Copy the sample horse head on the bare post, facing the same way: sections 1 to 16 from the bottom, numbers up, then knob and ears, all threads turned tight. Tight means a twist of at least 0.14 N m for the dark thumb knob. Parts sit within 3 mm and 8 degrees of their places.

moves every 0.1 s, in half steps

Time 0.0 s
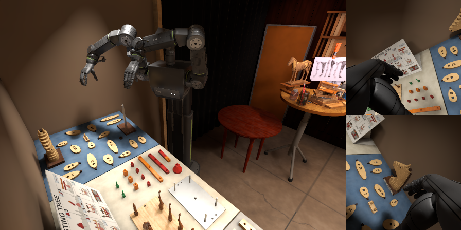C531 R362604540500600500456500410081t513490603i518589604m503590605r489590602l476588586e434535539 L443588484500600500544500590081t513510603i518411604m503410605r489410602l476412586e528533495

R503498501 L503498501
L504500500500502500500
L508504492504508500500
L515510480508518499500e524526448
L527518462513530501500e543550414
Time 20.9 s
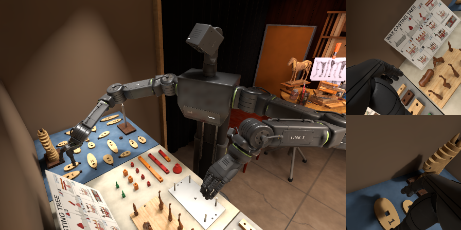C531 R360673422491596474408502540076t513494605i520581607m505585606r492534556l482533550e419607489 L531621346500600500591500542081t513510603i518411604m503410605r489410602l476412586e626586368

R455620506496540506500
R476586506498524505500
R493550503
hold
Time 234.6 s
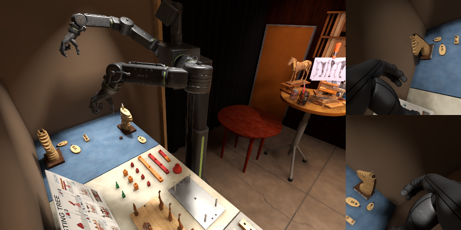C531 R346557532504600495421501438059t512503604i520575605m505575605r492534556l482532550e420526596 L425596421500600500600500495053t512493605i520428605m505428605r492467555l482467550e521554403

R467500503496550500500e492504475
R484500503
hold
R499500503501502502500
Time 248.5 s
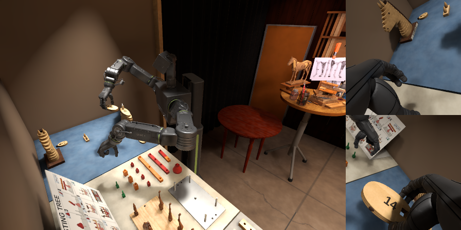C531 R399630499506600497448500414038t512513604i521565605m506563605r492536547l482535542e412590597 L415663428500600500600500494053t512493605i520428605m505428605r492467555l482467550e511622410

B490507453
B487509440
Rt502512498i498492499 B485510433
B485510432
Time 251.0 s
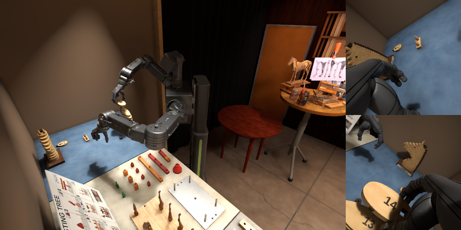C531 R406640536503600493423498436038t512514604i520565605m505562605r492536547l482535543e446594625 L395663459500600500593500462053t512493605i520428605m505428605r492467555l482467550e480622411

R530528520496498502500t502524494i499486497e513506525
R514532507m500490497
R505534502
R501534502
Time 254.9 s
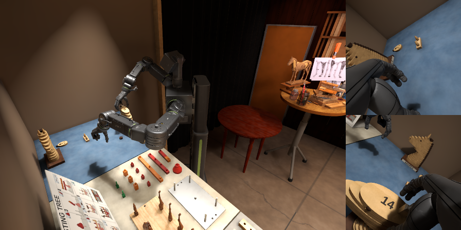C531 R408652538504600492424498435058t513504605i520575605m506575605r492534555l482533550e446598629 L395663460500600500593500462053t512493605i520428605m505428605r492467555l482467550e480622411

R491452519501500497500i500501500e514488507
R514466492499500494500e505482491
R551480452497502493500e497470467
R585492413492502492500e488460442
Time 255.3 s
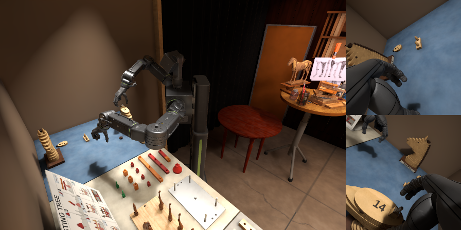C531 R409646538506599492424500436060t513503605i520576605m506576605r492534555l482533550e447596628 L395663460500600500593500462053t512493605i520428605m505428605r492467555l482467550e480622411

R608496386490502491500e486452421
R618500375487502490500
R624500373487502490500
R617504382487502490500
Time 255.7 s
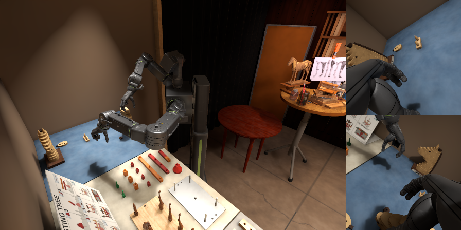C531 R426646519511599487423500437060t513503605i520576605m506576605r492534555l482533550e445588614 L395663460500600500593500462053t512493605i520428605m505428605r492467555l482467550e480622411

R601506400490502491500e494466400
R575528426491500493500e493482418
R545560459494500496500
R521604482
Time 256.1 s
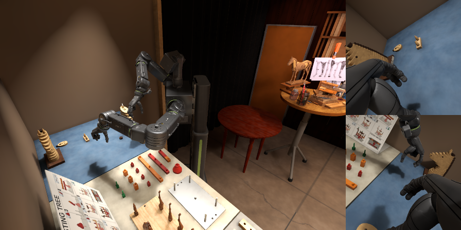C531 R440650504514597482422500437060t513503605i520576605m506576605r492534555l482533550e444583599 L395663459500600500593500462053t512493605i520428605m505428605r492467555l482467550e480622411

R507640497
R503664501
R503674503e427620451
R505662502e436622458
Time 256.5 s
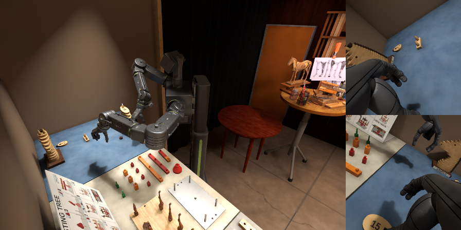C531 R440674504515597482422500437060t513503605i520576605m506576605r492534555l482533550e434596591 L395663460500600500593500462053t512493605i520428605m505428605r492467555l482467550e480622411

R505638502
R503598503
R503556503
hold
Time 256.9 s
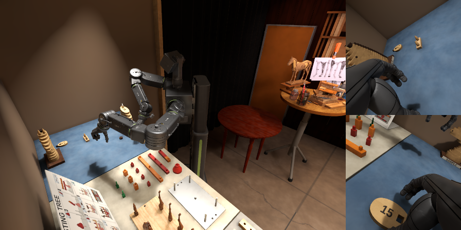C531 R441693504515597481422500437060t513503605i520576605m506576605r492534555l482533550e427612587 L395663460500600500593500462053t512493605i520428605m505428605r492467555l482467550e480622411

hold
hold
hold
R501516502497500503500t500505500i500495500m500494500e492532506
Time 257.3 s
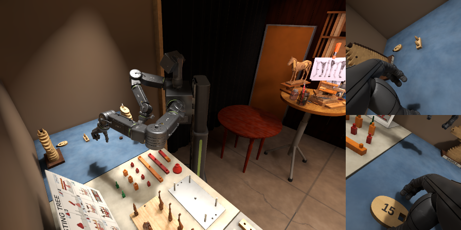C531 R441694504515597481422500437060t513503605i520576605m506576605r492534555l482533550e427613587 L395663460500600500593500462053t512493605i520428605m505428605r492467555l482467550e480622411

R502532504495500504500t500511500i500489500m500489500e486562513
R503532503495500504500t500512500i500489500m500488500e485568515
Rt500511500i500489500m500488500e489550516
Rt500503500i500498500
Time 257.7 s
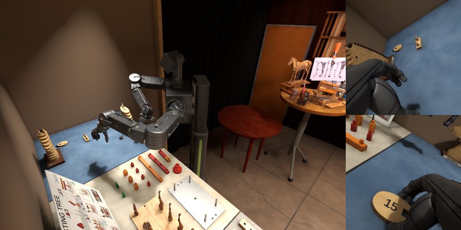C531 R441697504513597479422497437040t513512605i520566606m506564605r492534555l482533550e425621589 L395663460500600500593500462053t512493605i520428605m505428605r492467555l482467550e480622411

R503504501t500507499i500496499m499498499r500500499
Rt501516497i499493498m499495498r500500497l501500498
Rt502523495i499489498m499492497
hold
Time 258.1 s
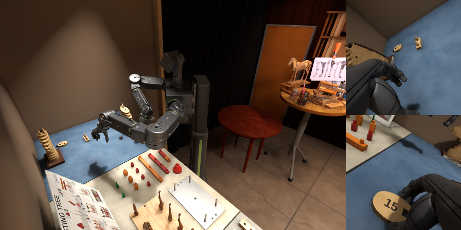C531 R441698504513597479422497437039t513513604i520565605m505564604r492534553l482533548e425623589 L395663460500600500593500462053t512493605i520428605m505428605r492467555l482467550e480622411

Rt502523495i499487498m500490498r500500498l501500498
R501484502500500500500t501519497i499489499m500492499r500500498
R500448500503500497500t501516497i499491499m500493499r500500498l500500498
R500400500505500496500t501514498i499492499m500495499r500500498l500500498
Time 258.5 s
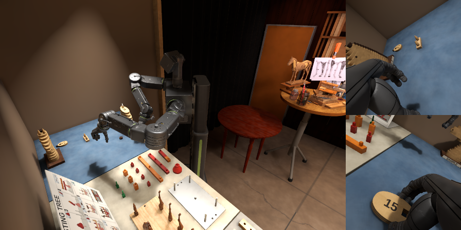C531 R441694504514597480422498437039t513513604i520565605m505564605r492534551l482533546e425621590 L394664460500600500593500462053t512493605i520428605m505428605r492467555l482467550e480622411

R501354502t501513498r500500498e537374525
R500326504t501512498i500493499m500495499r500500498l500500498e553360538
R497312508t501511498m500496499r500501498l500501498e565364550
R480312519e567388569
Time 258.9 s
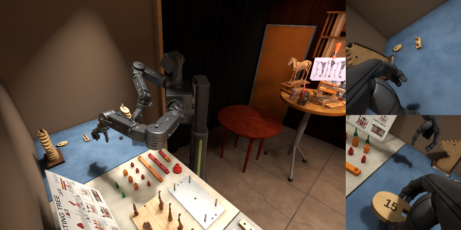C531 R440667504514597482422500438039t513512604i520565605m506564605r492534548l482534544e432600595 L395663460500600500593500462053t512493605i520428605m505428605r492467555l482467550e480622411

R458322538t501510499i499494499e561422587
R428344561r500501499l500501499e549462603
R402372581m500497499e536498609
R380408600t501510499e522528606
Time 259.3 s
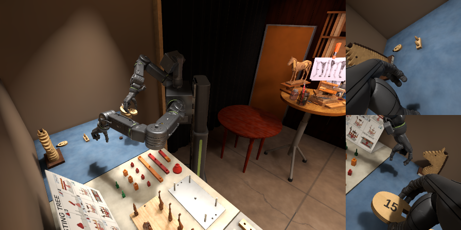C531 R428643514515597482422500437039t513512604i520565605m506564605r492535547l482535543e441591610 L395663460500600500593500462053t512493605i520428605m505428605r492467555l482467550e480622411

R365446611e511550596
R368476609r499501500e504556579
R384494596500500500500e501552558
R417500571e501536537
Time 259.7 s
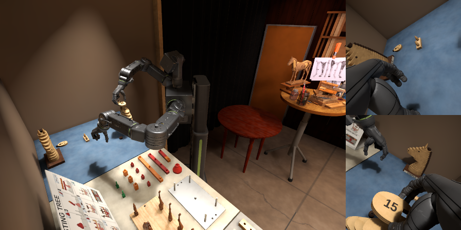C531 R407638530515597481422500437040t513512604i520565605m506564605r491536547l482535543e442599624 L395663460500600500593500462053t512493605i520428605m505428605r492467555l482467550e480622411

R455500541
hold
hold
hold
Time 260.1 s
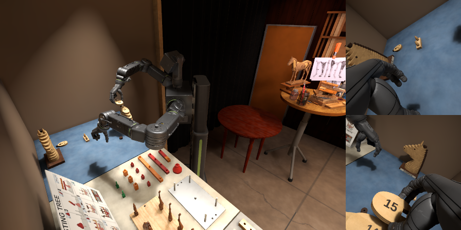C531 R403638533515597481422500437040t513512604i520565605m506564605r491536547l482535543e442601627 L395663460500600500593500462053t512493605i520428605m505428605r492467555l482467550e480622411

hold
R526506515497502503500t502512498m500496499l500500501
R544514527495504504500t502520496i499490498m500492498
R547524528495504504500t502525495i499487498m499490498
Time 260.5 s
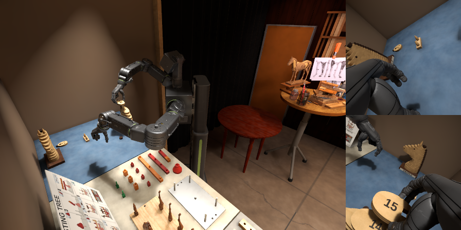C531 R406640536513597480421498438039t513513604i520565605m506564605r491536547l481535543e444602629 L395663460500600500593500462053t512493605i520428605m505428605r492467555l482467550e480622411

R530528520
R512532508t502524494m499489497
R503536503i499486497l500500499
R502536499
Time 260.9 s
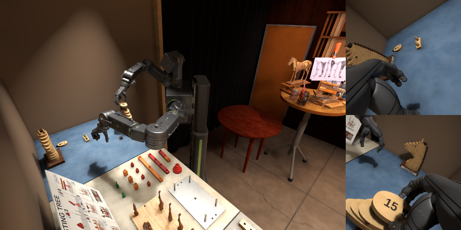C531 R409645537513597479421497439038t513514604i520565605m505563605r491536547l481535543e445604633 L395663460500600500593500462053t512493605i520428605m505428605r492467555l482467550e480622411

R503532501
hold
R503512501
hold
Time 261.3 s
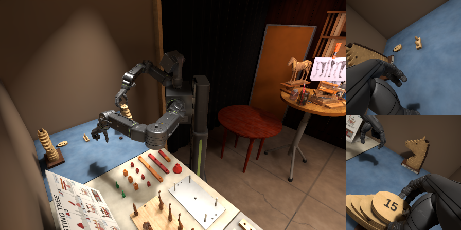C531 R409648537513597479421497439038t513513604i520565605m505563605r491536547l481535542e445605633 L395663460500600500593500462053t512493605i520428605m505428605r492467555l482467550e480622411

R503500501
hold
hold
R503508501
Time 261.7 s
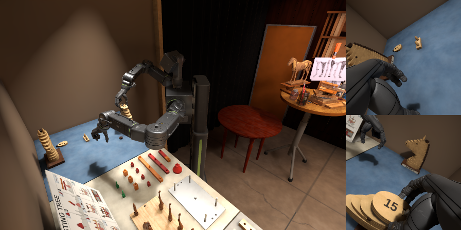C531 R409649537513597479421497439038t513513604i520565605m505563605r491536547l481535542e445605633 L395663460500600500593500462053t512493605i520428605m505428605r492467555l482467550e480622411

R503514501t501519497i499490499m500493498
R503514501t500506500i500497500m500497500
R501508502t500499500i500501500m500501500
Ri500501500m500501500
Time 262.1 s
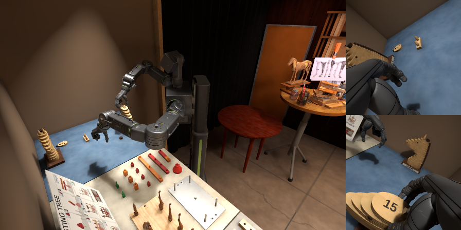C531 R409651537513597479421497439041t513511605i520566605m505564605r491536547l481535542e444606633 L395663460500600500593500462053t512493605i520428605m505428605r492467555l482467550e480622411

Rt501499500i500502500m500502500
Rt500498500i500502500m500502500
Rt500495500i500506500m500506500r500499501l500500501
Rt500494500i500506500m500508500r500499504l501498502
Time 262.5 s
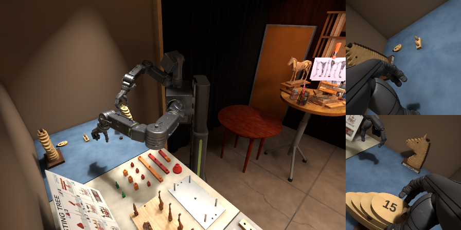C531 R409651537513597479421497439049t513508605i520570606m505568605r491535548l481535543e444606633 L395663460500600500593500462053t512493605i520428605m505428605r492467555l482467550e480622411

Rt500496500r500499503l500499503
Rr501498504l501499505
Rr501498503
Rr500499503
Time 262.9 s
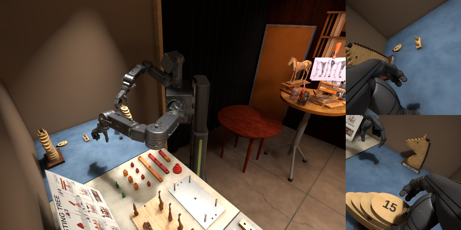C531 R409651537513597479421497439055t513505605i520573605m505573605r492533553l482533548e444606633 L395663460500600500593500462053t512493605i520428605m505428605r492467555l482467550e480622411

Rl501499502
Rt500501500r500500502l500500501
Rl500500501
Rl500500501
Rr500501501
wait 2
R498480510e507490501
R492464517499500498500
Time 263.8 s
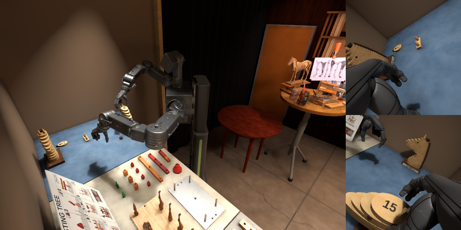C531 R409650537513597479421497439055t513506605i520573605m505573605r492534556l482533550e444606633 L395663460500600500593500462053t512493605i520428605m505428605r492467555l482467550e480622411

R480452530501500497500
R475454537503500497500
R479470533503500497500
R489484520
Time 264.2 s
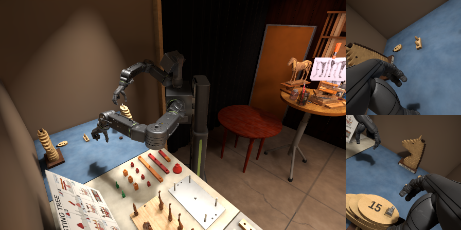C531 R405643542515597480421499439055t513506605i520573605m505573605r492534556l482533550e447605635 L395663460500600500593500462053t512493605i520428605m505428605r492467555l482467550e480622411

R497494508
hold
hold
hold
R503494501 L503494501
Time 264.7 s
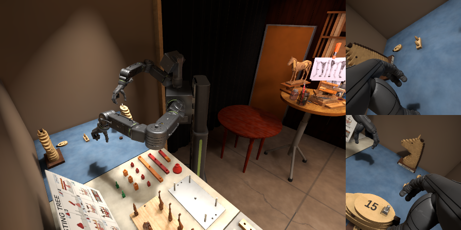C531 R404643543515597480421500439055t513506605i520573605m505573605r492534556l482533550e447605635 L395663460500600500593500462053t512493605i520428605m505428605r492467555l482467550e480622411

R503482501e499482498 L503482501e496482502
R503464501e499464498 L503464501e496464502
R503446503e499448498 L503444501e496448502
R503434503e499442498 L503432503e496440502
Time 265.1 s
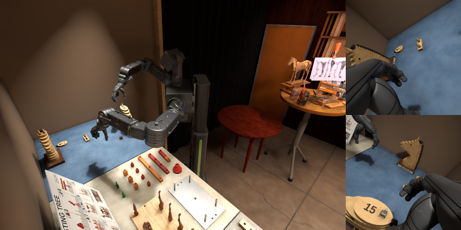C531 R404638543515597480421500439055t513506605i520573605m505573605r492534556l482533550e447601635 L395659460500600500593500462053t512493605i520428605m505428605r492467555l482467550e480618411

R503432503e499440498 L503432503e496440502
R503436501e499440498 L501436502e496440502
R501442502e499442498 L501442502e496442502
R501448502e497446499 L501446502e496444502
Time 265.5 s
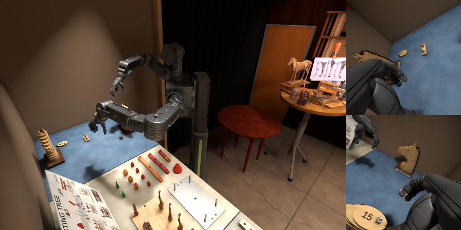C531 R404628543515597480421500439055t513506605i520573605m505573605r492534556l482533550e447591635 L395648460500600500593500462053t512493605i520428605m505428605r492467555l482467550e480608411

R501460502e497452499 L503458501e498448501
R503476501
hold
hold
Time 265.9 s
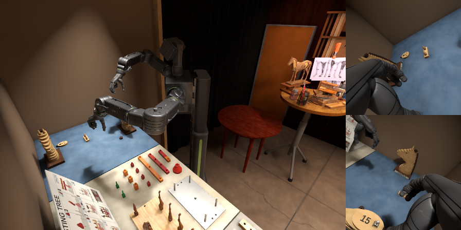C531 R404623543515597480421500439055t513506605i520573605m505573605r492534556l482533550e447585635 L395643460500600500593500462053t512493605i520428605m505428605r492467555l482467550e480602411

hold
B500500501
B500500506
B501500515
B501500525
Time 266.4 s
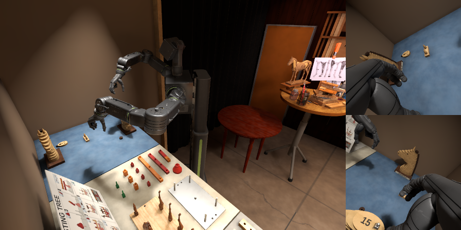C531 R404623541515597480422500437055t513506605i520573605m505573605r492534556l482533550e445585634 L396643458500600500593500464053t512493605i520428605m505428605r492467555l482467550e482602410

B501500535
B501501544
B502501553
B503501560
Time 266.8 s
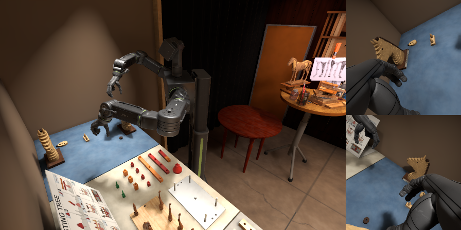C531 R404623527518597482430500428055t513506605i520573605m505573605r492534556l482533550e433585624 L406643443500600500597500475053t512493605i520428605m505428605r492467555l482467550e497602407

B503500567
B503501573
B502501578
B503501582
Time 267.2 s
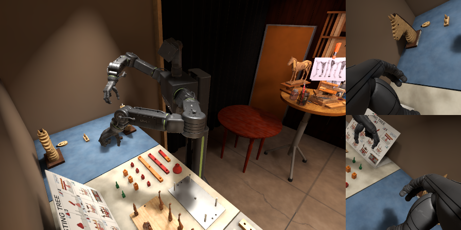C531 R407623503521597486446500416055t513506605i520573605m505573605r492534556l482533550e416585604 L426643421500600500600500496053t512493605i520428605m505428605r492467555l482467550e523602404

B503501584
B503501585
B503501585
R502498504 B503501585
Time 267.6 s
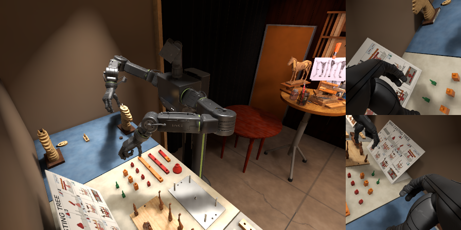C531 R417623476524597492468500405055t513506605i520573605m505573605r492534556l482533550e402585576 L456643402500600500598500520053t512493605i520428605m505428605r492467555l482467550e553602409

B503501583
B503501579
B503500574
B502500568
